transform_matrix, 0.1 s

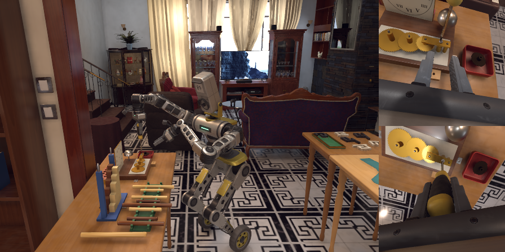R 522 -158 1017, 1 2 -100, -15 -99 -2, 29. L 446 -95 938, 63 -53 -57, -64 -77 0, 26. Base. Camera 1307 1345 1553, -59 -75 -29, -78 62 -2
right matrix: 0.988 -0.152 0.011 0.522 -0.152 -0.988 0.017 -0.158 0.008 -0.019 -1.000 1.017; gripper: 0.029
left matrix: 0.436 -0.640 0.632 0.446 -0.360 -0.768 -0.530 -0.095 0.825 0.003 -0.565 0.938; gripper: 0.026
base: 0.000 0.000 0.000

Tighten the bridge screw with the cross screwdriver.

right matrix: 0.940 0.342 0.001 0.521 0.342 -0.939 0.020 -0.157 0.007 -0.018 -1.000 1.017; gripper: 0.019
left matrix: 0.436 -0.640 0.633 0.446 -0.360 -0.768 -0.529 -0.095 0.825 0.003 -0.565 0.938
